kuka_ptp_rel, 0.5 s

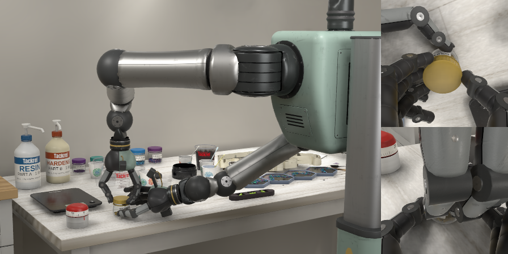R joints 52 -8 -107 58 20 -24 146, 593 311 23, 65 69 -31, 75 -62 20, 42, tips 0 -30 144, 23 79 145, 0 30 146, -23 78 145. L joints 91 41 -110 76 -71 5 11, 600 321 55, 0 0 -100, 42 91 0, 45, tips 0 30 144, 23 -22 145, 0 -33 147, -23 -25 146. Torso joints 745. Camera -1008 1079 548, 84 -52 -16, -53 -85 1

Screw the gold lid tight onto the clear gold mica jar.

R: PTP_REL {A1 -0.02, A2 -0.06, A3 0.02, A4 -0.11, A5 -0.04, A6 0.04, A7 0.01}
R: GRIP(26.8)
L: PTP_REL {A1 4.89, A2 -1.32, A3 -9.55, A4 1.81, A5 6.05, A6 4.30, A7 -47.98}
L: GRIP(30.0)
L: SET_thumb({thumb_x 0.0, thumb_y -1.1, thumb_z -0.6})
L: SET_index({index_x 0.0, index_y 1.2, index_z -0.2})
L: SET_middle({middle_x 0.0, middle_y 1.3, middle_z -0.5})
L: SET_ring({ring_x 0.0, ring_y 1.4, ring_z 0.0})
